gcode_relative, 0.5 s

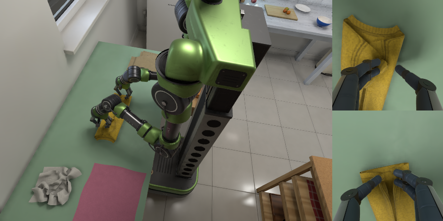R 406 -154 175, 6 -1 -100, -99 12 -6, 25, tips 0 -22 145, 12 21 147, -12 21 146. L 461 88 177, 6 1 -100, 99 12 6, 32, tips 0 25 146, 12 -24 147, -12 -24 147. Base. Camera 92 625 1190, 2 -58 -82, -98 -16 9

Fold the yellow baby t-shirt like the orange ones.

T1 G91 G1 X12.8 Y-0.1 Z-0.1 A0.0 B0.0 C0.0 S25.7
T2 G91 G1 X21.3 Y0.3 Z-0.1 A0.0 B0.0 C0.0 S31.9
